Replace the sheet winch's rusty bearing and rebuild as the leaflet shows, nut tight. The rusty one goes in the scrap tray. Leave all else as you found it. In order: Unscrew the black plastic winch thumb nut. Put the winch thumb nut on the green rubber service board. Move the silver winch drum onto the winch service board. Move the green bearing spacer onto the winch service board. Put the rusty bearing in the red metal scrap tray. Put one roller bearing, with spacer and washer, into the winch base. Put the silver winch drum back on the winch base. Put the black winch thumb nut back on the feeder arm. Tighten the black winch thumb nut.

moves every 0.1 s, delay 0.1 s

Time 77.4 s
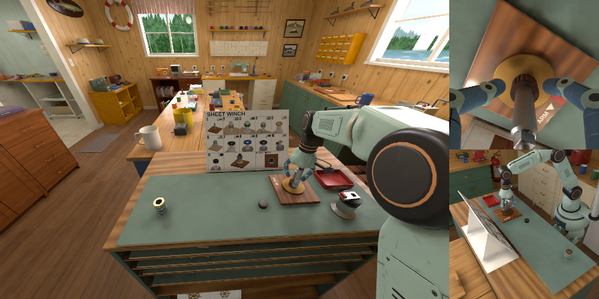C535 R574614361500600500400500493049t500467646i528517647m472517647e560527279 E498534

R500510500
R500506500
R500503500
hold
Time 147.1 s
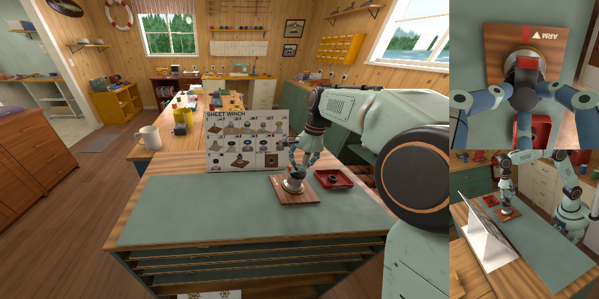C535 R574595361501600500557500582029t500477646i520511647m480512646e559525276 E498534

R500499501500554501500
R500500500500554500500
R500499500501555500500
R500499500501554501500t500513495i480491491
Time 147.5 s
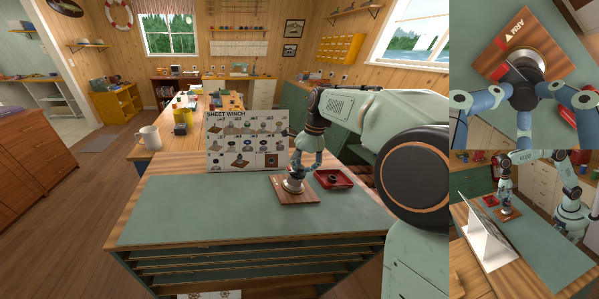C535 R574595361500600500600500505030t500477646i520511646m480512646e559525276 E498534

R500499500500553501500
R500499500500554500500
R500500500500554500500
R500499500500555501500
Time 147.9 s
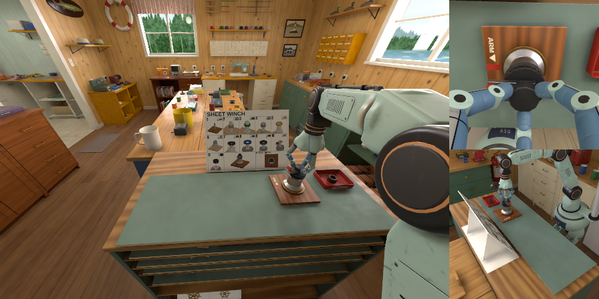C535 R574595361500600500573500431030t500477646i520511647m480512646e559525276 E498534

R500499500500555501500
R500500500500555500500
R500499500500550500500t500510496i485493493m514493494
R500499500500531500500t500503499i495498498m505497498
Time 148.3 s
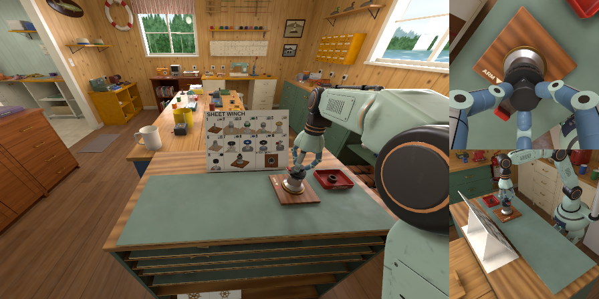C535 R574595361500600500513500401030t500477646i520511647m480512646e559525276 E498534

R500499500500512500500t500499500i501500500m499500500
Rt500497500i503502500m497501500
Rt500496500i503502500m496502500
R500500500500500500500
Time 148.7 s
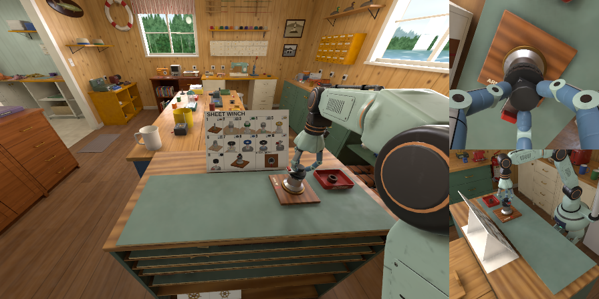C535 R574595362500600500502500400036t500474646i523513647m477513647e559525276 E498534

Ri503502500
Rt500499500
R500500500500499500500t500499500
R500499500500492500500
R500498500500482500500
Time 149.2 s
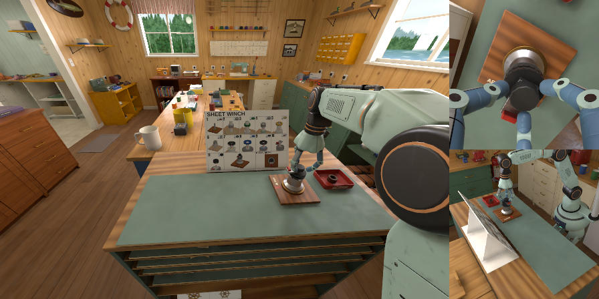C535 R574595362500600500504500400041t500472646i526515647m475514647e559525276 E498534

R500498500500466500500i499500500
R500499500500452499500
R500500500500446499500
R500500500500445500500
